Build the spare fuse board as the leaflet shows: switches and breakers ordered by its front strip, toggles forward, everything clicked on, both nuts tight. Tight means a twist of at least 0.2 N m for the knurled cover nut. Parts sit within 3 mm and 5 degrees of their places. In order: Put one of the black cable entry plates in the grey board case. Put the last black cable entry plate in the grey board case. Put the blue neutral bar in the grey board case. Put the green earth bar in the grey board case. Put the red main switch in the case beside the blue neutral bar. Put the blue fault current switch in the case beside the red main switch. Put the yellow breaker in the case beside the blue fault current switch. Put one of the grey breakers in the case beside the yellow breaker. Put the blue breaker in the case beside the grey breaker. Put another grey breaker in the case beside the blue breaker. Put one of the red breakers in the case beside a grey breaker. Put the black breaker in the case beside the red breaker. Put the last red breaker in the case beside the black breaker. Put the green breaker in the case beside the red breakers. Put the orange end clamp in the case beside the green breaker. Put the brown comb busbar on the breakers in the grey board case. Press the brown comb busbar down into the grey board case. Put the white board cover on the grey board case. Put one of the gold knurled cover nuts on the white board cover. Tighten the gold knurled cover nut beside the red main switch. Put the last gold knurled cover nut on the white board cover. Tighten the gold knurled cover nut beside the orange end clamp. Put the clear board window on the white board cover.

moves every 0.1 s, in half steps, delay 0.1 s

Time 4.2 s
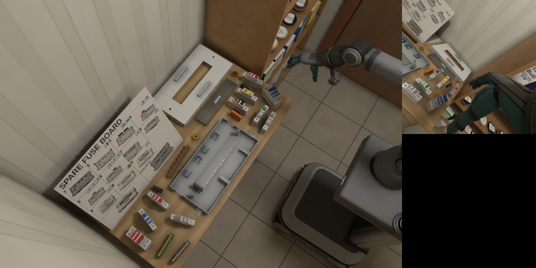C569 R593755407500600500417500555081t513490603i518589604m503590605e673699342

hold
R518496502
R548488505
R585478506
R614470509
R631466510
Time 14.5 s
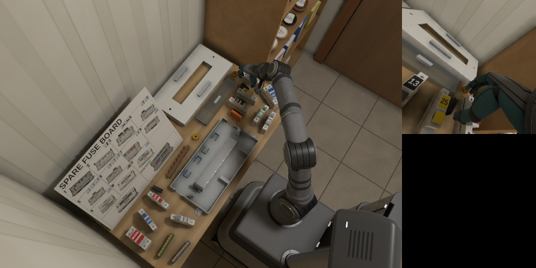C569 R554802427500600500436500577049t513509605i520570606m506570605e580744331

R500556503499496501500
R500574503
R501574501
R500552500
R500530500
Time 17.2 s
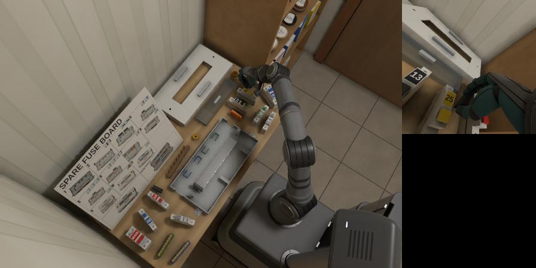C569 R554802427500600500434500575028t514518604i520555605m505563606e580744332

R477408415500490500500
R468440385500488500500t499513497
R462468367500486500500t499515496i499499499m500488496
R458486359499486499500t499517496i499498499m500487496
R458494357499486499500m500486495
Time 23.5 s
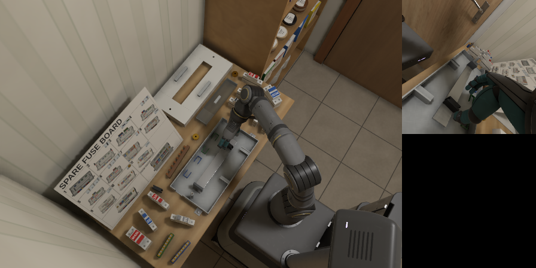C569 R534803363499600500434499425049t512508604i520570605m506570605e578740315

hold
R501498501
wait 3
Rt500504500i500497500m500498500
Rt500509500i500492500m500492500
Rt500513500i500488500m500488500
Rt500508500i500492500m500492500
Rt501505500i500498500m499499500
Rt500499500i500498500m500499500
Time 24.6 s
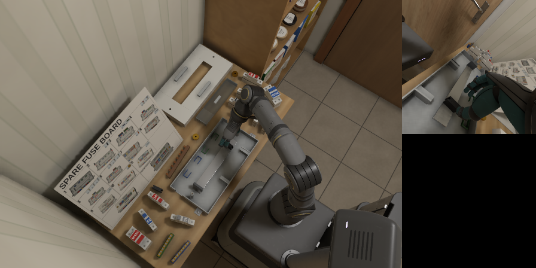C569 R534802363499600500434499425029t512518604i520560605m506560605e579740315

Rt500499500i500499500m499500500
Rt500506499i500495499m500496499
Rt500501500i500498500m500499500
Rt500503500
Rt501508498i500496499m500496499
Rt500499500i501500500m500501500
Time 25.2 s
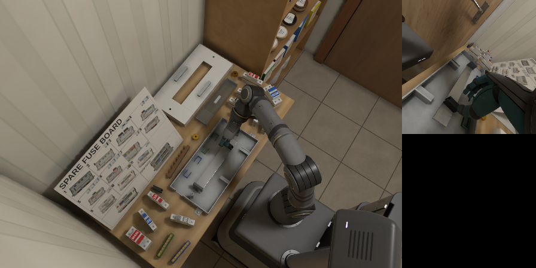C569 R534802363499600500434499425024t513521604i520557605m505559605e579740315

R500504503t500506499i500496500m500497500
R501524501501500499500t499496501i500502501m500500501
R501546501t500503500i499499500
R501558501t500496501i500503500
R500558503501500499500i500502500
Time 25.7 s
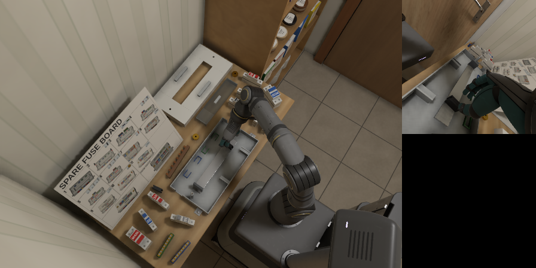C569 R534805363500600500434500425020t513524604i520555605m505557605e578740315

R499542501
hold
hold
hold
hold
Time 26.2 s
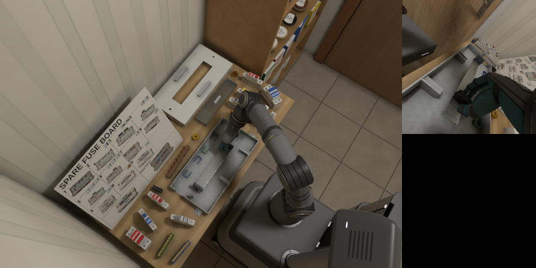C569 R534813364500600501434501425023t513521604i520557605m505557605e574741316

hold
Rt500505500i500495500m500495500
hold
Rt500505500i500495500
Rt500504500i500495500m500495500
Rt500504500i500495500m500495500
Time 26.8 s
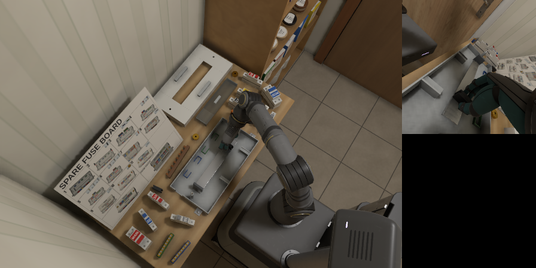C569 R534813364500600501434501425014t513526604i520552605m505552605e574741316

Rt500504500i500495500
Rt500499500i500496500
Rt500507498i499497499m500497499
Rt501515495i499494497m500495497
Rt502521492i498492496m499493496
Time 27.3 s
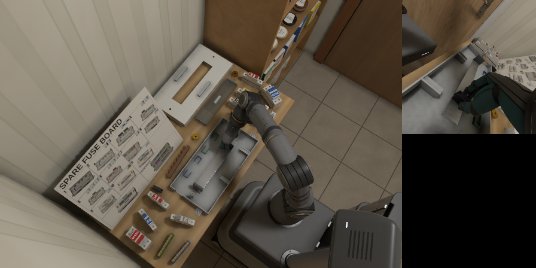C569 R534813364500600501434501425009t513527605i520548606m505549605e574741316

R501486501m499492496
R501458501i498491497m499491496
R500426503i498490496
R499396501
R502390520500498500500
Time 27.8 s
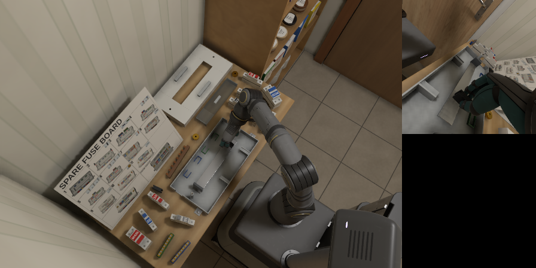C569 R534806364500600501434501425007t513530604i520549605m505549605e577741315

R506402548500494500500
R510432585500490500500
R512466611499486499500e399552582
R512510611497486500500e428554599
R511554595497488500500e463544593
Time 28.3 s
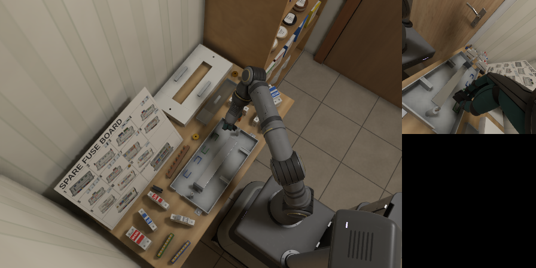C569 R536790376501600502438502421007t513529604i519549605m505549605e570744320

R509582565e483532567
R507590537e488522538
R504574516
R503546506
hold
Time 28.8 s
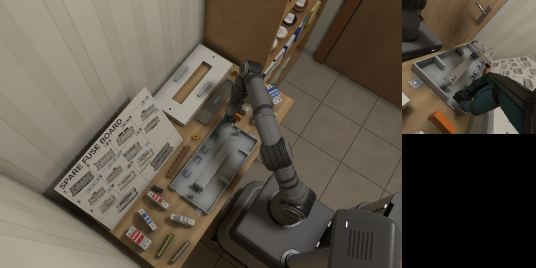C569 R537805386501600500441500419007t513529604i519549605m505549605e564750333

hold
hold
hold
R499506499497498500500
R499512499494496500500
R499516499
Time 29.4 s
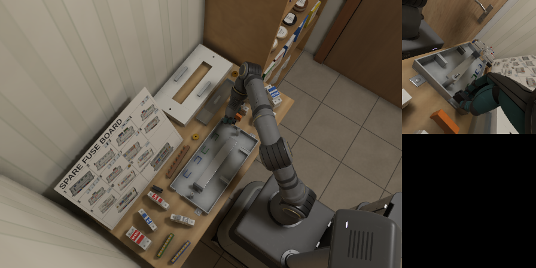C569 R537807386501600500442500419007t513529604i519549605m505549605e564751333

R500514500
R500512500
R500508500
R499506501
R499504501
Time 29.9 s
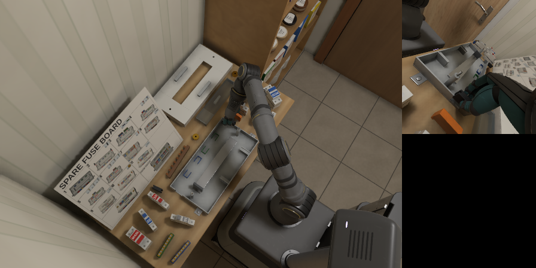C569 R537809386501600498443499418007t513529604i519549605m505549605e563752335

R500502500
R501502499
R501504499
R500506500
hold
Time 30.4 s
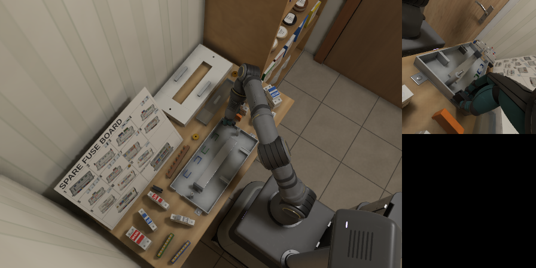C569 R537810386501600498443499418007t513529604i519549605m505549605e563752335

hold
hold
hold
R501508501499496501500
R501518501496496501500
R500524500496496501500
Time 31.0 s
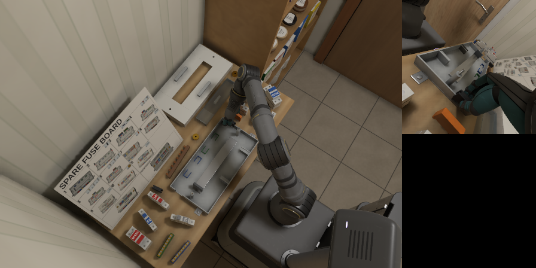C569 R537811386500600498444498417007t513529604i519549605m505549605e562752335

R500524500
R500518500
R500514500
hold
hold
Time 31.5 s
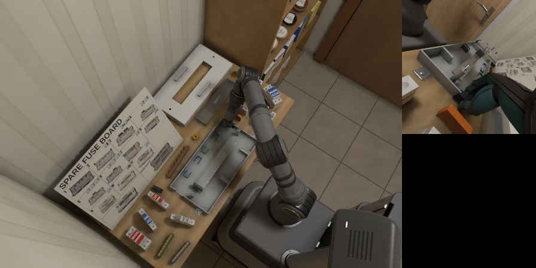C569 R537815386500600496445497417007t513529604i519549605m505548605e561753336

hold
Rt500509497i500495498m500496498
Rt500501500i500500501m500499500
Rt500499500i500501500m500501500
Rt500499500i499502500m500502500
Rt500498500i500502500m500503500
Rt500498500i500503500m500503500
Rt500493500i500506500m500507500
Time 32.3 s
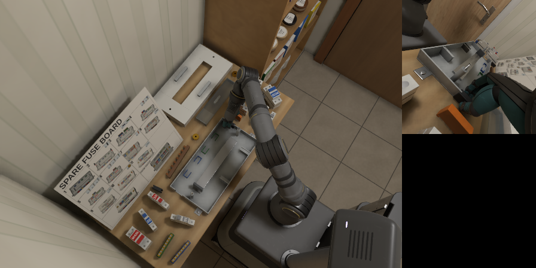C569 R537815386500600496445497417013t513526604i519552606m505552605e561754336

Rt500495500i500506500
hold
hold
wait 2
R499482501
R499452501
